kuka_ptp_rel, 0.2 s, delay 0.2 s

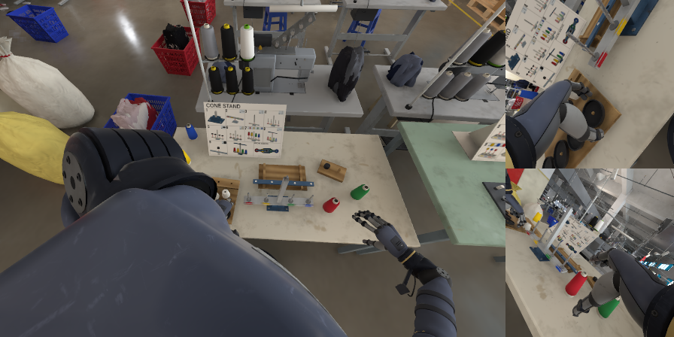R joints 19 19 -14 48 104 -74 -110, 493 -154 167, 12 59 -80, 20 77 60, 96, tips 15 -12 123, 21 106 124, 4 106 125, -13 107 122, -28 104 102. L joints -42 12 -7 92 -48 -31 69, 183 314 30, -6 16 -99, -94 -34 0, 74, tips 15 -2 124, 24 -91 125, 6 -91 125, -10 -40 66, -21 -39 60. Torso joints 935. Base. Head 44 60. Camera 98 46 890, 36 35 -87, 70 -72 0

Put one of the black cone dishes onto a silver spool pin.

R: PTP_REL {A1 0.02, A2 0.00, A3 0.00, A4 -0.05, A5 0.01, A6 -0.02, A7 -0.02}
L: GRIP(58.8)
L: SET_thumb({thumb_x 0.1, thumb_y -3.4, thumb_z 0.0})
L: SET_index({index_x 0.0, index_y 3.1, index_z 0.0})
L: SET_middle({middle_x 0.0, middle_y 2.9, middle_z 0.0})
